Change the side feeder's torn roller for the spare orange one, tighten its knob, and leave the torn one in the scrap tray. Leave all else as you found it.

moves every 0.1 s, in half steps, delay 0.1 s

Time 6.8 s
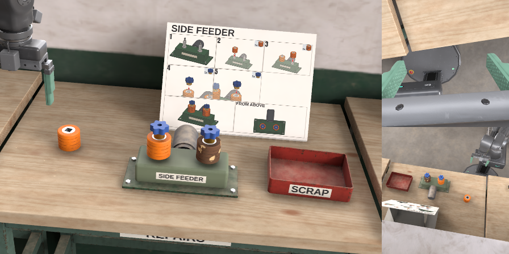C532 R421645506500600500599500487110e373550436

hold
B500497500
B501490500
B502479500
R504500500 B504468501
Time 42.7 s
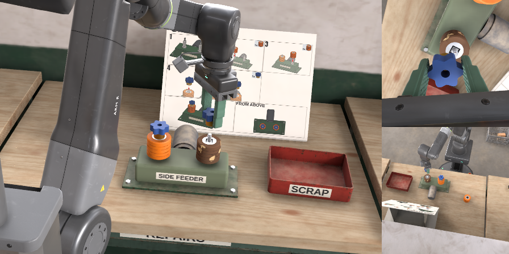C532 R522662522500600500461500592042e475557457

R495530445500600500500
R495532445500602500500
R496538449498602499500
R497544458498602499500
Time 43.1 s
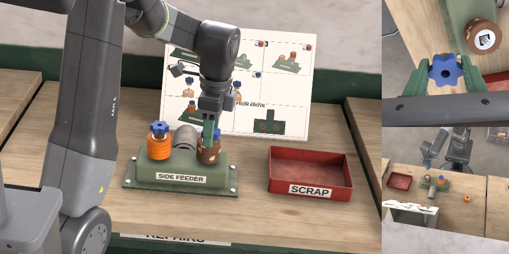C532 R521668510500600501534500594042e474555452

R496552466500600500500
R497556473500596500500
R499558480500590500500
R499560487500584500500
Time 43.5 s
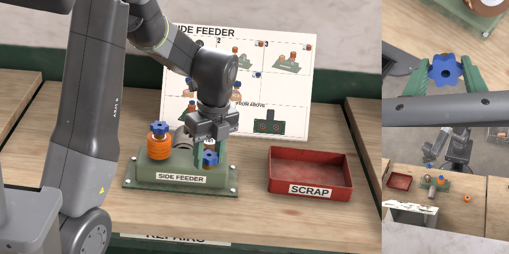C532 R521679503500600500589500545042e477556454

R497564490500564500500
R498566493500542500500
R499564497501522498500
R498560499
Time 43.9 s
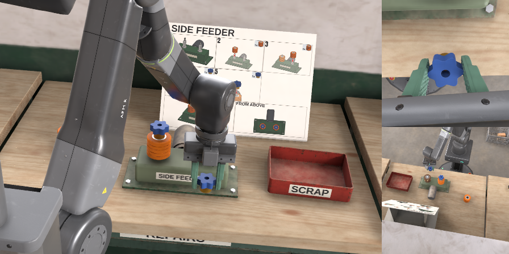C532 R521694501500600500600500498042e482560463

R496546499
R499532497500500500500
R499520497
R498512499
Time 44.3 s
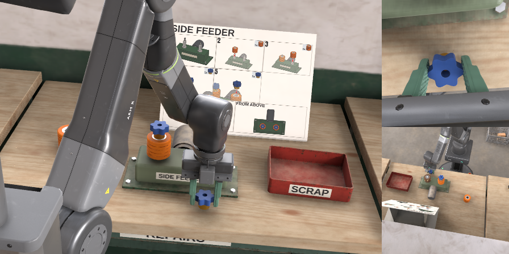C532 R521704501500600500600500494042e486565471

R498504499
hold
hold
R499498497500500500519
hold
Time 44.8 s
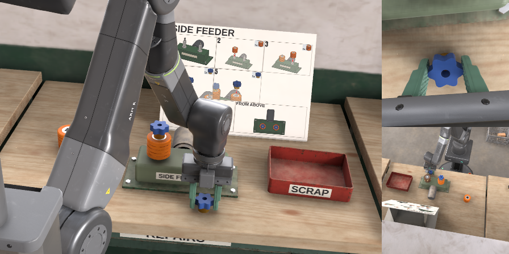C532 R521706500500600500600500494042e487566472

hold
hold
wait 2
R500500500
hold
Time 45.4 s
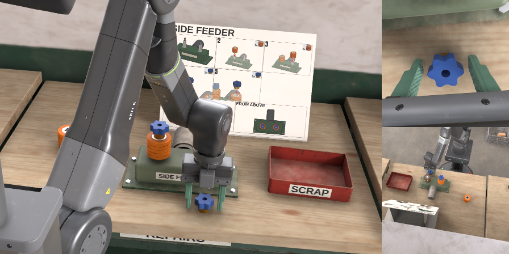C532 R521706500500600500600500494061e487566472

hold
hold
R498482499500500500525
R498462499
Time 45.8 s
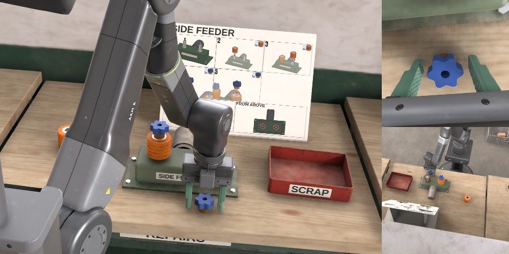C532 R521706500500600499600500494061e487566472

R499438497
R498420499
R498404506
R500396517
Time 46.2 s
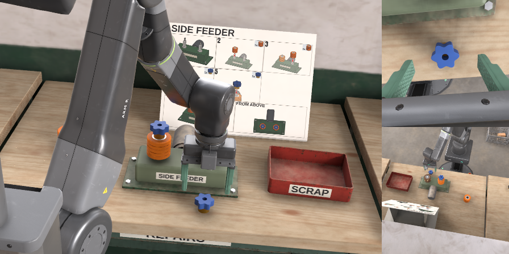C532 R521691501500600500600500494086e482560463

R502398535
R501406554500500500500
R504422574
R505444589
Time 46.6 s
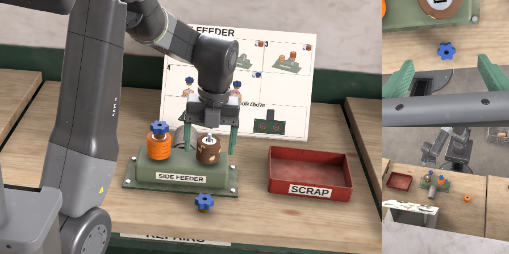C532 R521670510500600500600500494086e475555453

R505490589
R503532576
R502564546
R500578517
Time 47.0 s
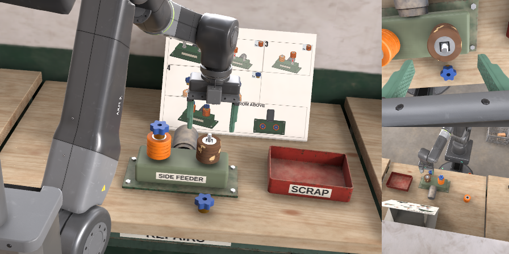C532 R522670528500600499600500494086e477559463

R498574499
R497560497
R499542497
R499526497
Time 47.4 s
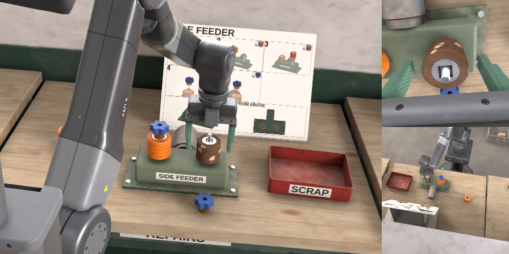C532 R522685528500600499600500494086e481565472

R499512497
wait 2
R499498497500500500460
R499498497500500500460
R499498497500500500460
hold
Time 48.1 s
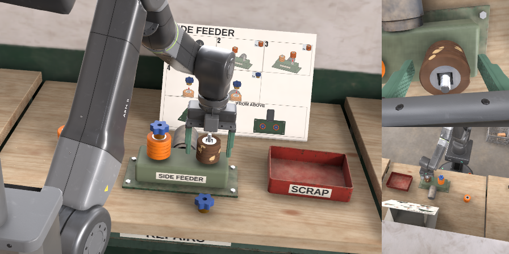C532 R522688528500600500600500494086e482566474

hold
R498500499500500500460
R498500499500500500490
R498500499502500501490
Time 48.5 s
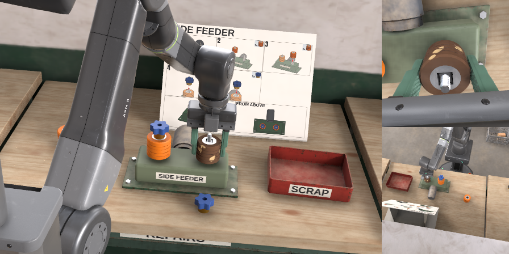C532 R522688528500600499600500494057e482566474

R498500499502500501490
hold
hold
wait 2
R498482499
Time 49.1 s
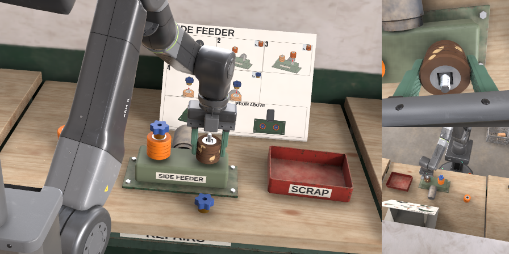C532 R522688528500600500600500494057e482566474

R498462499
R499448497501500498500
R500442500
R498438499
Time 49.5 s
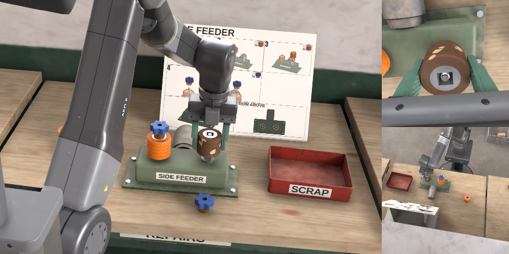C532 R522682528500600500600500494057e480564471

R501438498
R507438498
R519442501
R546462503
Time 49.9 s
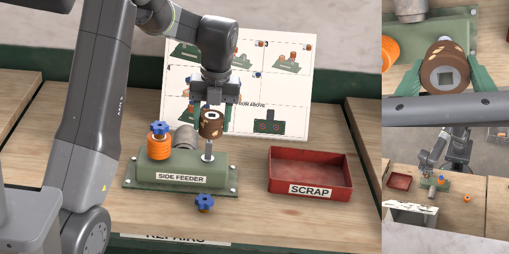C532 R523669529500600500600500494057e478560465

R576484503
R599510505
R607528506
R609536507
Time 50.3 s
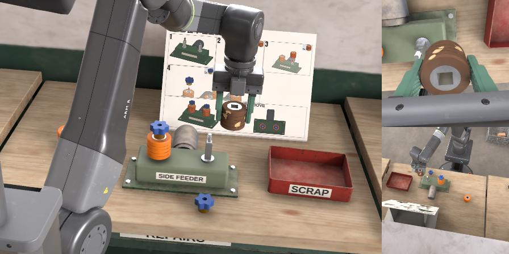C532 R538665530500600500600500495057e485563467

R609538507
R609538505
R609538505
R607544506
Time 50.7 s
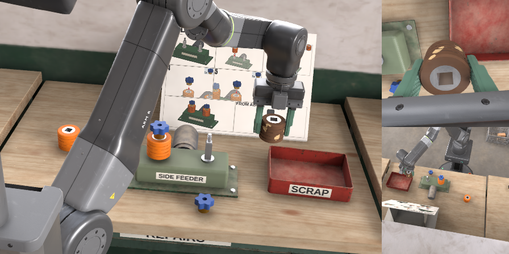C532 R562673532500600500600500495057e500574476

R598554507
R573568504
R546578503
R521574502
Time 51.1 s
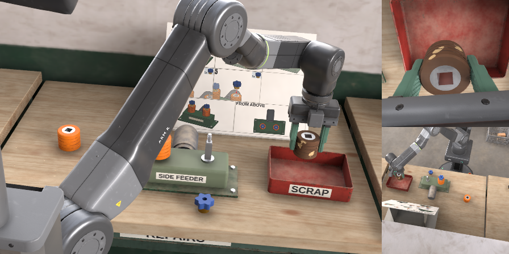C532 R583686533500600500600500494057e515589483

R504564501
R496546499
R496530499
R496518499
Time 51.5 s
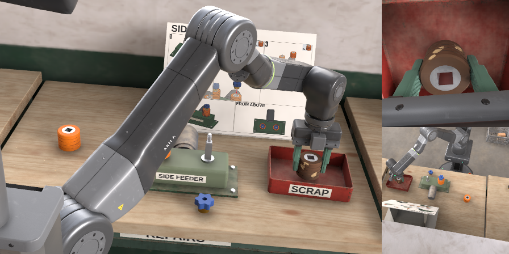C532 R586700533500600500600500494057e520596486

R498512499
R498504499
hold
hold
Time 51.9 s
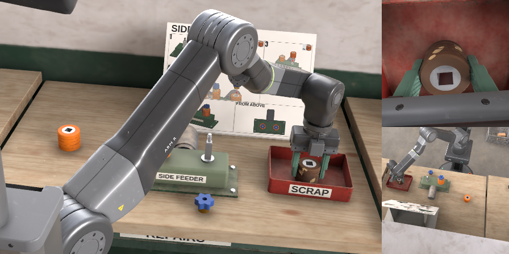C532 R586704533500600500600500494057e521598487

R498498499500500500528
hold
hold
hold
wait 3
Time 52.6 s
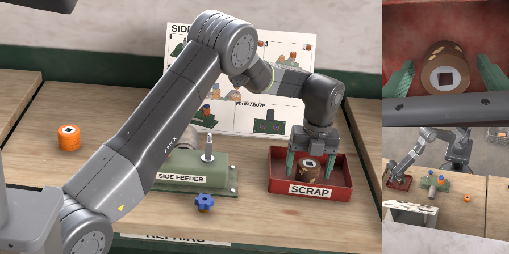C532 R586704533500600500600500494085e521598487

hold
R497478497
R497456497
R498426499
R494406500500502500500
